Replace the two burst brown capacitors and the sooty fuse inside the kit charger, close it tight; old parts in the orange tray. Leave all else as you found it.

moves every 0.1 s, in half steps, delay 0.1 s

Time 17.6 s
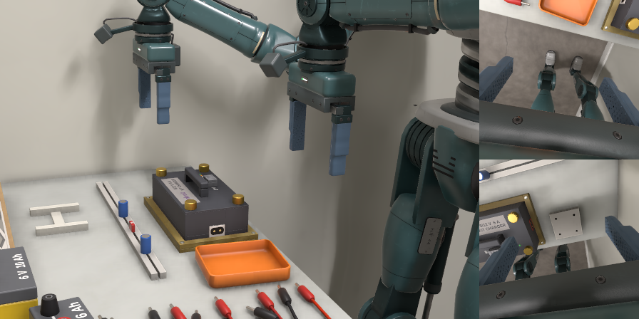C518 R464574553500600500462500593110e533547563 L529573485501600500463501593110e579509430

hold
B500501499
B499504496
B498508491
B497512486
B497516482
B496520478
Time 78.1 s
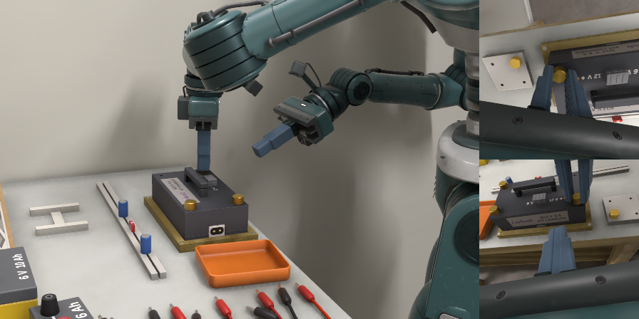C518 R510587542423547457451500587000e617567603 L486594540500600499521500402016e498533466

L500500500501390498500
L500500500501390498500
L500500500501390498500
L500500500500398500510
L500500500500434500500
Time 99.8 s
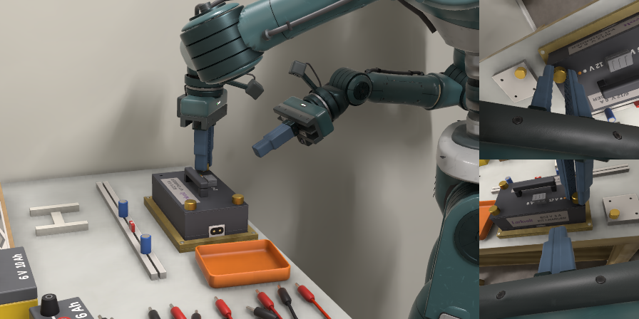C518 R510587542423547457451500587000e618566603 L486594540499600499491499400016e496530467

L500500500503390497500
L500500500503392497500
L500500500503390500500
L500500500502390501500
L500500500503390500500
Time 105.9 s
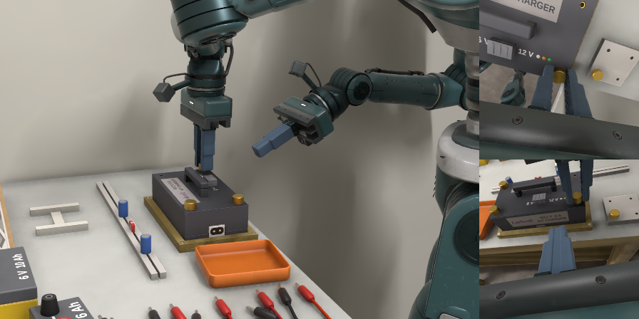C518 R510587542423547457451500587000e618566603 L486594540500600499439501579016e491519469

L500500500503390500500
L500500500503392500500
L500500500503392500500
L500500500501390498500
L500500500500390500500
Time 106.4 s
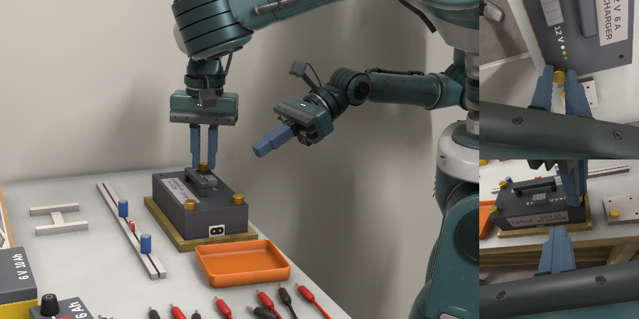C518 R510587542423547457451500587000e618566603 L486594540500600500400500492016e493523467

L500500500500390500500
L500500500501390498500e505512497
L500500500501390498500
L500500500501390498500
L500500500501392498500
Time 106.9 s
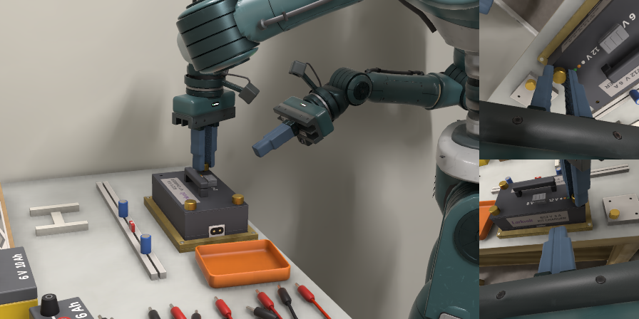C518 R510587542423547457451500587000e618566603 L486594540500600500453500412016e495527467

L500500500501392498500
L500500500500390500500
L500500500500390500500
L500500500501390498500
L500500500501392498500
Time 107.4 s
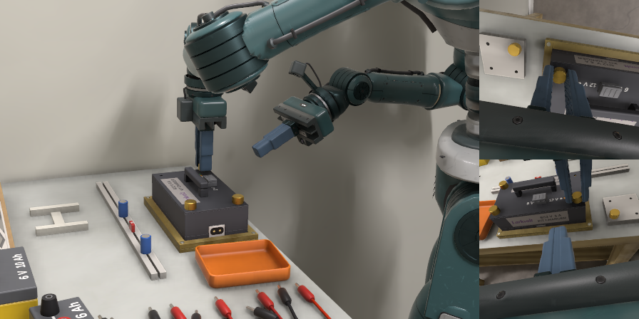C518 R510587542423547457451500587000e618566603 L486594540500600500549500413016e498533466

L500500500498390499500
L500500500498390499500
L500500500501398498500
L500500500501436498500
L500500500500476500500
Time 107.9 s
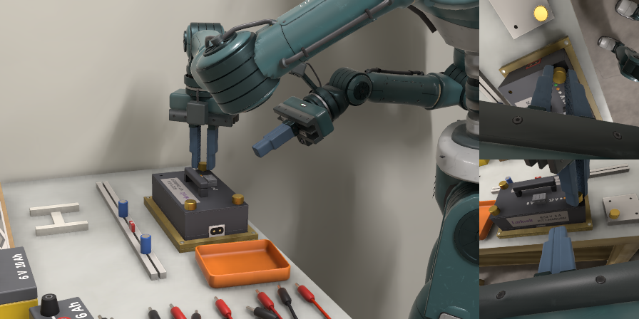C518 R510587542423547457451500587000e618566603 L487594540500600500598500481016e501539466

hold
hold
L500494500
L500490500e493490499
hold
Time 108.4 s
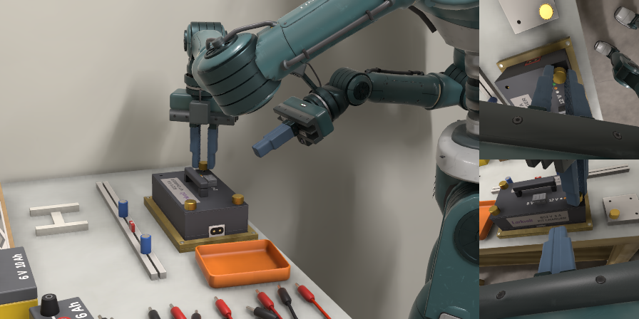C518 R510587542423547457451500587000e618566603 L486593540500600500598500482016e501538466

hold
hold
L500486503
L498474506500502500500
L496470515500518500500
L491476526500536500500
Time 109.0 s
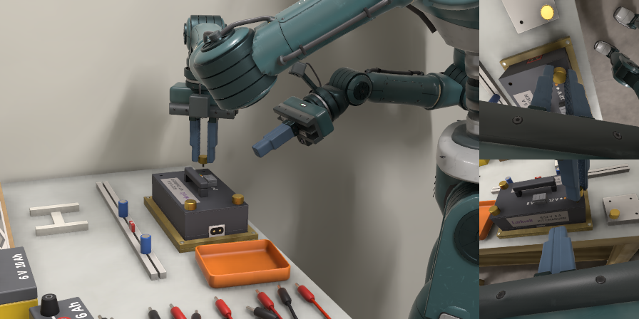C518 R510587542423547457451500587000e618566603 L486590541500600500598500481016e499536467

L484486547500544500500
L476494566500546500500
L474498577499546502500
L472500579500546503500
L477508567502546501500
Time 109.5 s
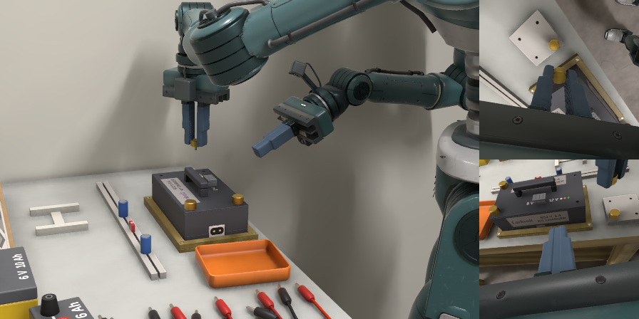C518 R510587542423547457451500587000e618566603 L481587556500600499582499443016e498530485

L483518548502546501500
L488530529502546501500
L494542516500544503500
L498544506500546500500
L500536503500544500500
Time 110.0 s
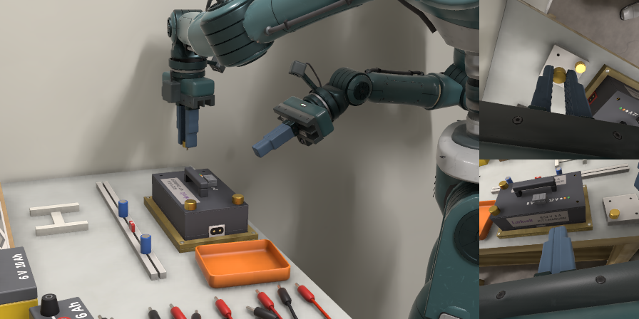C518 R510587542423547457451500587000e618566603 L477594565500600500553500415016e501529495

L500520500500528500500
L500508500
hold
hold
hold
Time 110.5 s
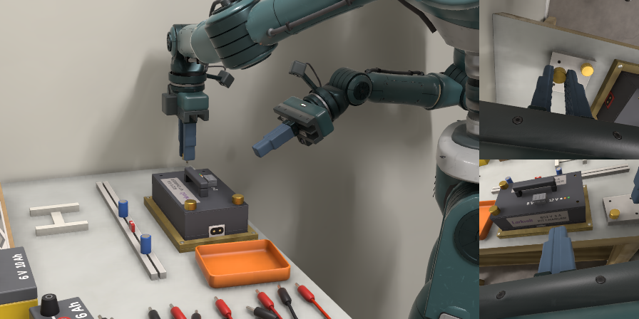C518 R510587542423547457451500587000e618566603 L477598566500600500538500407016e502530496

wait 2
L500510500
L500522500
L502528501
L502524501
L501516498
hold
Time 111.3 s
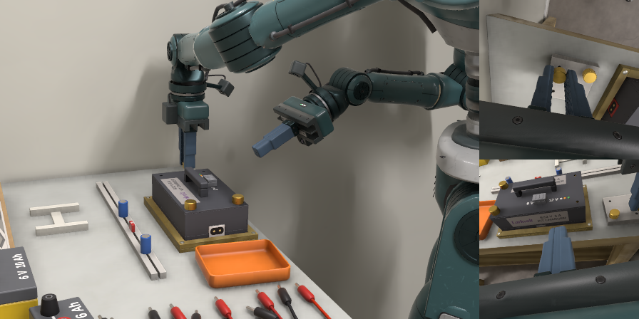C518 R510587542423547457451500587000e618566603 L477604566500600500538500407016e503532498

L500500500
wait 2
L499504502
L499508502
L500512500
L500510500
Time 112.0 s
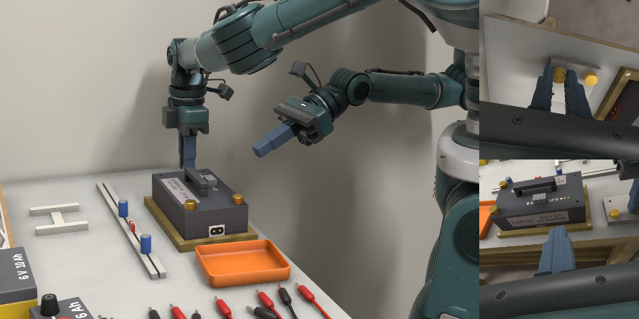C518 R510587542423547457451500587000e618566603 L477605566500600500538500407016e504532498

L500510500
L500510500
hold
L500500500
hold
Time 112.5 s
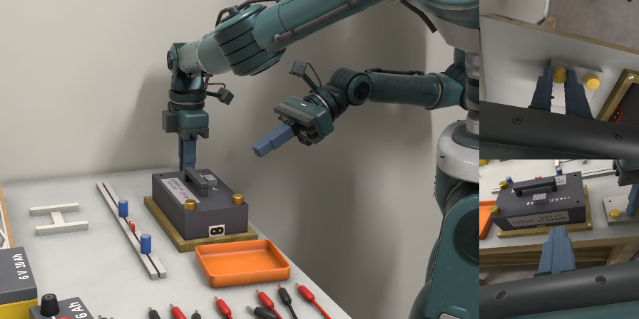C518 R510587542423547457451500587000e618566603 L477607566500600500538500407016e505532499

hold
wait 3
L501500498500500500511
hold
hold
hold
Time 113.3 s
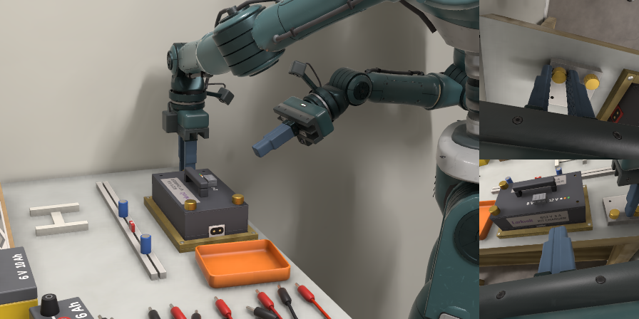C518 R510587542423547457451500587000e618566603 L477607565500600500538500407027e504533498

hold
hold
L500488500
L500474500
L500454500
L500440500500506500500
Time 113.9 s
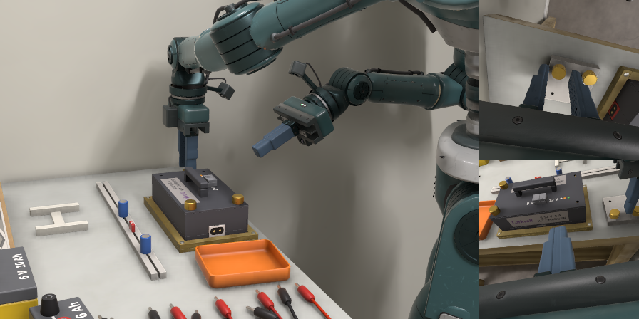C518 R510587542423547457451500587000e618566603 L478601566500600500538500407027e503531497

L500430500500544500500
L500430500499586502500
L501442496499606502500
L505458488500610500500
L508474475500610500500
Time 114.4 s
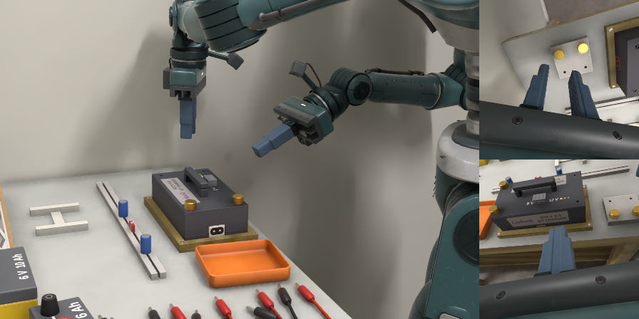C518 R510587542423547457451500587000e618566603 L478585565500600500468500405027e497522492

L513484466500610500500
L519494450499610502500
L526498435499610502500
L529500422500610500500
L530500418500610500500
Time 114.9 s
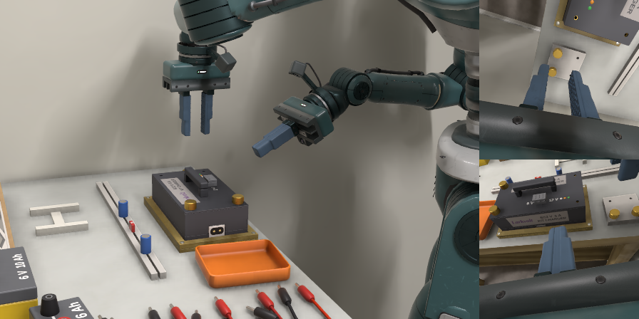C518 R510587542423547457451500587000e618566603 L483583550499600500403499476027e492519476

L531502417500610500500
L533502418497610500500
L532500419497610500500
L532500419500610500500
L531500417500610500500
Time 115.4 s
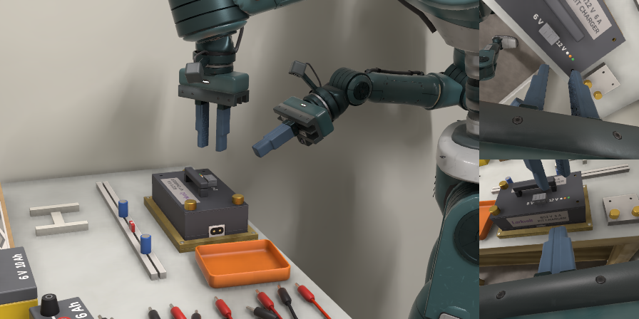C518 R510587542423547457451500587000e618566603 L492583529500600501427499569027e492515455

L531500417499610502500
L530500418497610500500
L529502422497610500500
L524504434499610502500
L520508449500610500500
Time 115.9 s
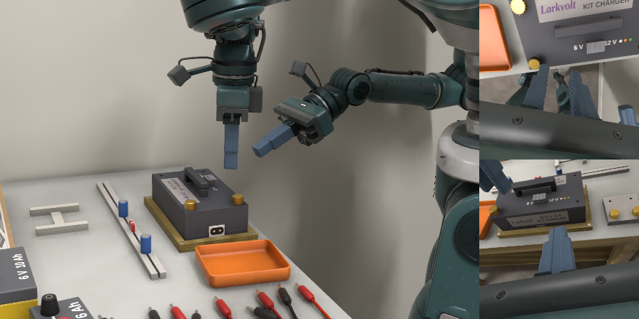C518 R510587542423547457451500587000e617566603 L500584508499600500519500598027e496509436

L513518466498610499500
L508528478499610502500
L505530488499610502500e497494503
L502526494499602502500
L500516500500566500500
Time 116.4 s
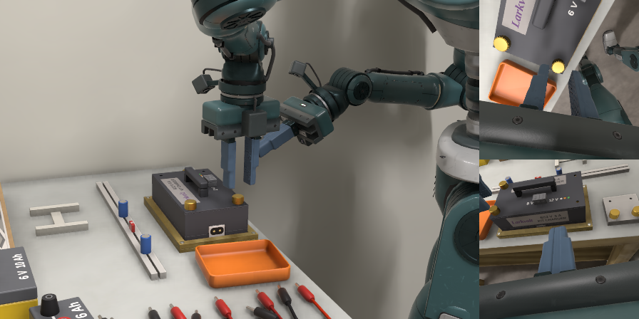C518 R510587542423547457451500587000e618566603 L502590502500600500592500539027e497508433

L500506500500526500500
hold
hold
hold
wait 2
L500508500500514500500
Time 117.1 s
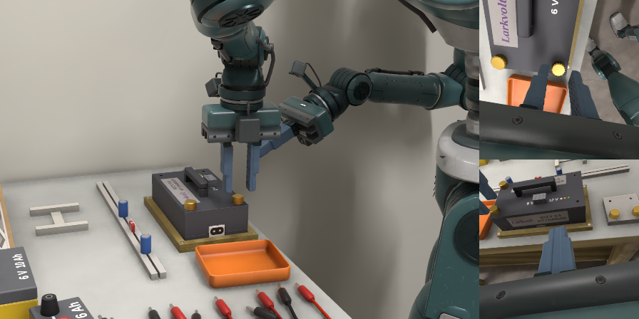C518 R510587542423547457451500587000e618566603 L502591502500600500596500528027e497508433

L500516500500528500500
L500518500500536500500
L497516500500534500500
L499510502500520500500
L500504500
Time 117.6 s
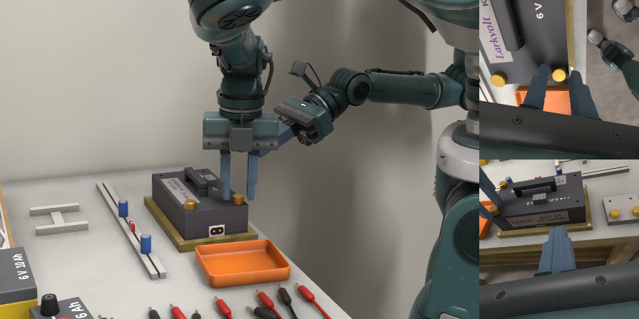C518 R510587542423547457451500587000e618566603 L502594502500600500600500503027e497508434

hold
L500500500500500500482
L500500500
hold
hold
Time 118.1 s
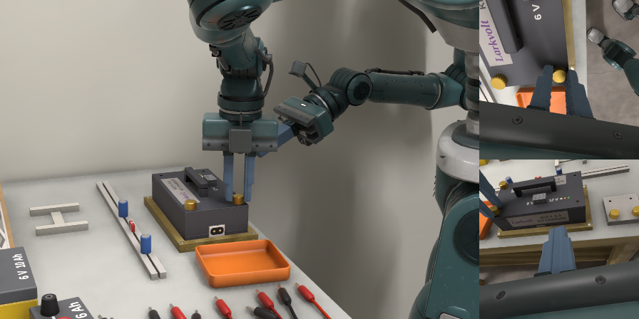C518 R510587542423547457451500587000e618566603 L502594502500600500600500502016e497508434

hold
hold
L500500500500456500500
L500500500500412500500
L500500500500392500500
L500500500501392498500e506512492
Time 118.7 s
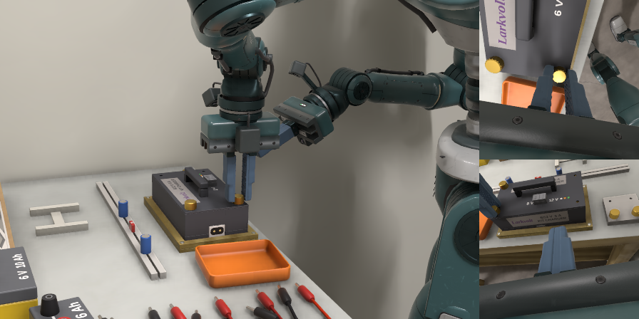C518 R510587542423547457451500587000e618566603 L502594502500600500587500550016e498511433

L500500500501390498500
L500500500501390498500
L500500500501390498500
L500500500501390498500
L500500500503390497500
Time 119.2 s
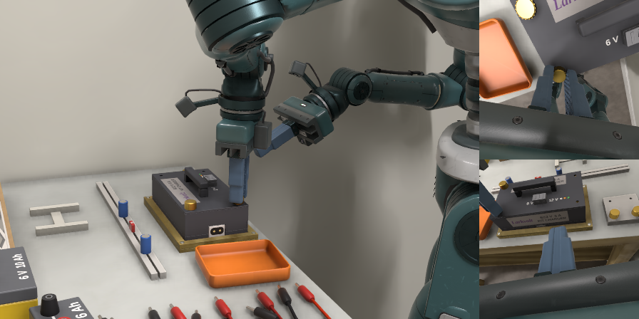C518 R510587542423547457451500587000e618566603 L502594502499600499505501600016e500515432

L500500500503390497500e508510494
L500500500503392500500
L500500500503390500500
L500500500503392500500
L500500500503390500500
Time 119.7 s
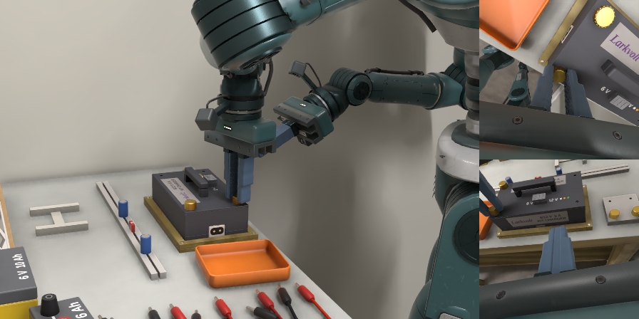C518 R510587542423547457451500587000e618566603 L502594502500600500419500558016e502519430

L500500500500392500500
L500500500500392500500e505512497
L500500500500390500500
L500500500501388498500
L500500500501390498500
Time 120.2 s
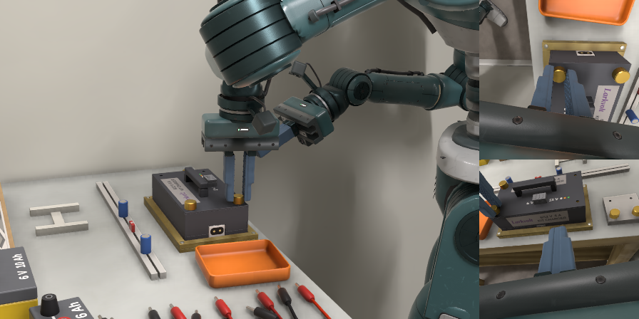C518 R510587542423547457451500587000e617567603 L502594502500600500407500463016e504523429

L500500500501392498500
L499500502501390498500
L499500502501392498500e508512499
L499500502501390498500
L499500502501390498500
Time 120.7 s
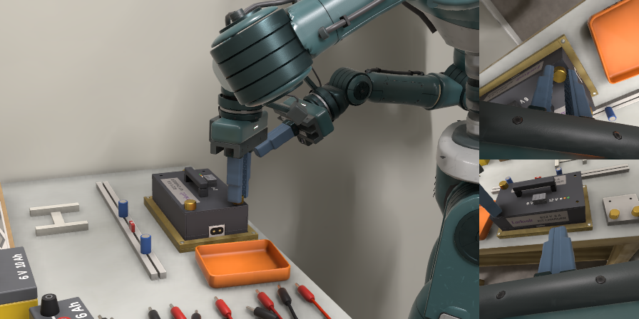C518 R510587542423547457451500587000e617566603 L502594502500600499479499402016e507527429

L500500500501390498500
L500500500503390500500
L500500500503390500500e511512496
L499500502503392500500
L499500502503392500500
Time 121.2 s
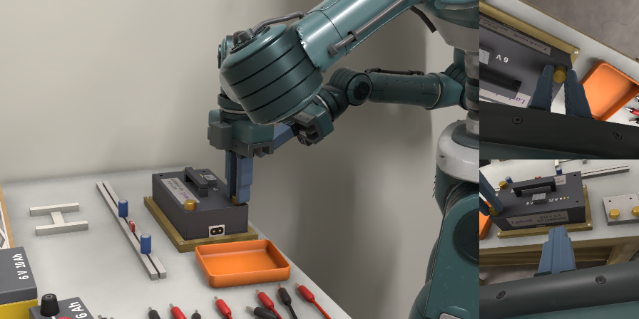C518 R510587542423547457451500587000e618566603 L502594502500600499571499430016e510532429

L499500502503398500510
L500500500503436500500
L500500500502474501500
L500500500500496500500
L500500500500508500500
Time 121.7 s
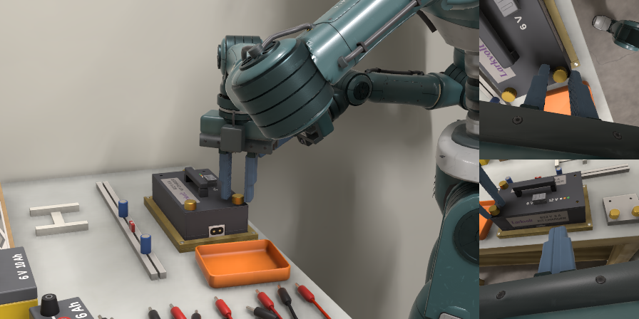C518 R510587542423547457451500587000e618566603 L502594502500600500596500472026e512535428

L500500500500546500500
L501500498500586500500
L500500500499606502500
L500500500499608502500e483478501
L500500500500608500500
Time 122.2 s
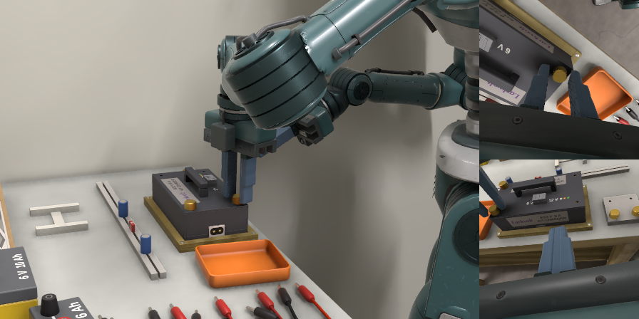C518 R510587542423547457451500587000e618566603 L502594502500600500554500416026e510531429

L500500500500610500500
L500500500502610501500
L500500500500610503500
L500500500499610502500
L500500500499610502500e486478504
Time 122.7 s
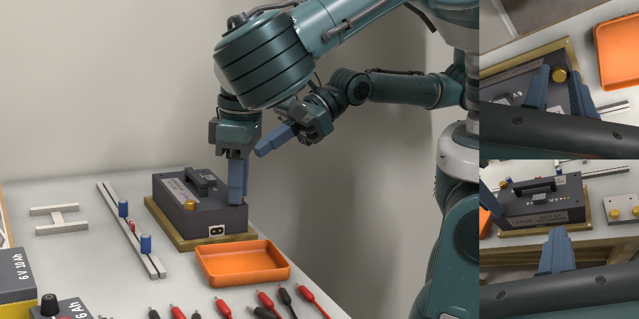C518 R510587542423547457451500587000e618566603 L502594502500600500459500409026e507527429

L502500501500610500500
L500500500500608500500
L500500500500610500500
L500500500500610500500
L500500500499610502500
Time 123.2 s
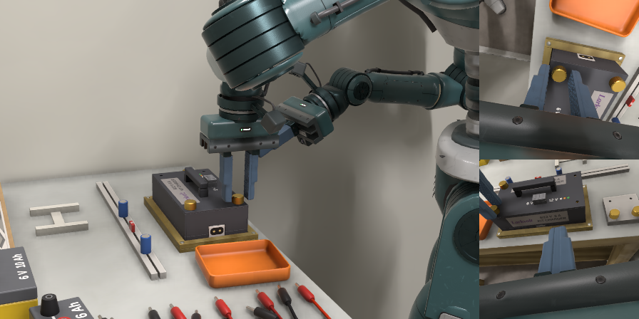C518 R510587542423547457451500587000e618566603 L502594502500600500401500485026e504522430

L500500500500608503500
L500500500502610501500
L501500498500610500500e489478504
L500500500499608502500
L500500500499610502500
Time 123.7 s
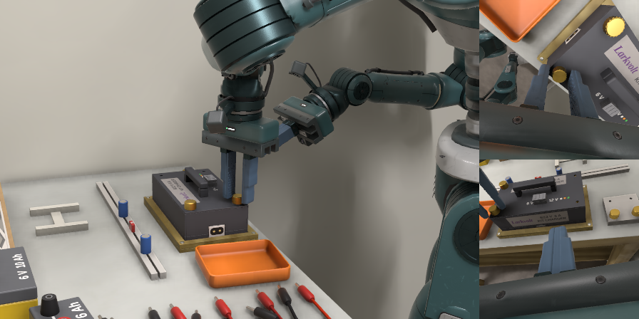C518 R510587542423547457451500587000e618566603 L502594502499600500433500574026e501518431

L500500500500610500500
L500500500500610500500
L500500500499610502500
L500500500499610502500
L500500500500610500500
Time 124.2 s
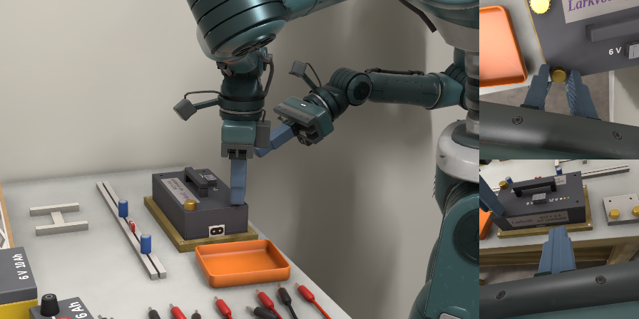C518 R510587542423547457451500587000e618566603 L502595502500600500526500597026e500514432

L500500500500610500500e489478507
L500500500500610500500
L500500500499610502500
L500500500500610503500
L500500500500600500500
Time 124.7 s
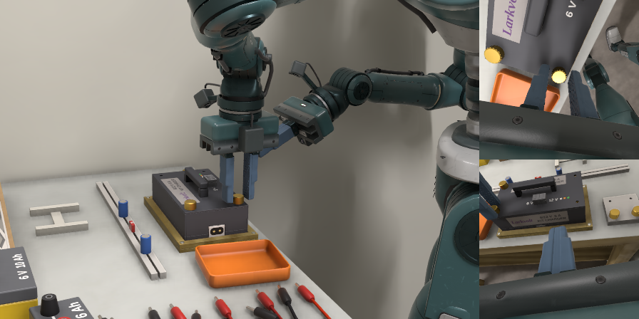C518 R510587542423547457451500587000e618567603 L502595502500600500595500530026e497510434

L500500500500564500500
L500500500500524500500
hold
L500500500500500500483
hold
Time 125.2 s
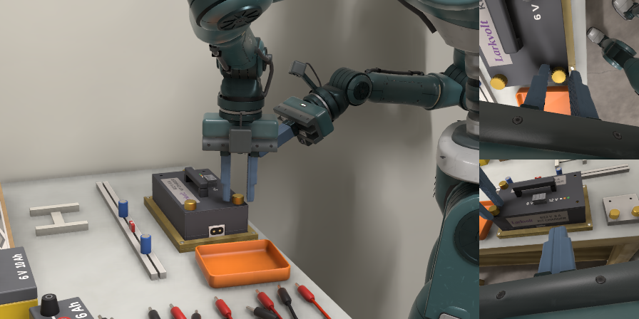C518 R510587542423547457451500587000e617566603 L502594502500600500600500502024e497508434

L500500500
hold
hold
hold
L500500500500456500500
L500500500500412500500
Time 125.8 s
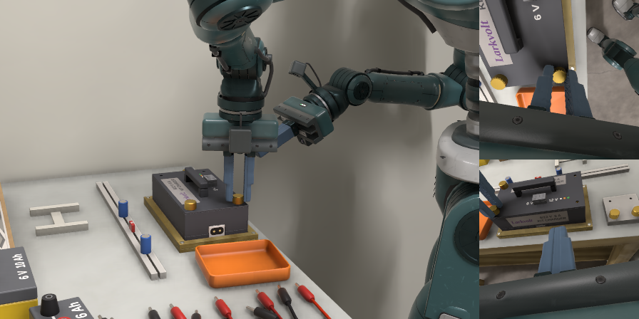C518 R510587542423547457451500587000e618566603 L502595502500600500599500513016e497509434

L500500500500392500500e505512494
L500500500501392498500
L500500500501390498500
L500500500501390498500
L500500500501390498500
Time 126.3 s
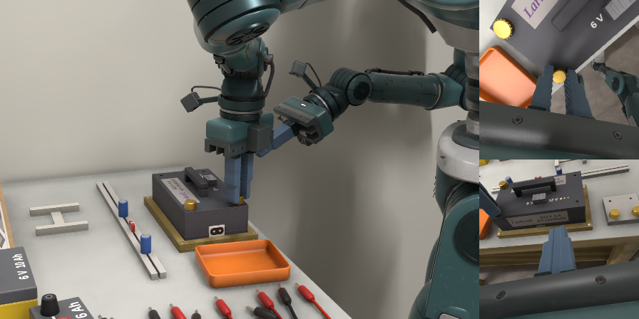C518 R510587542423547457451500587000e618567603 L502595502499600500544501590016e499513432

L502500501503390497500
L502500501503390497500e507510495
L502500501503390497500
L502500501501392498500
L500500500501392498500
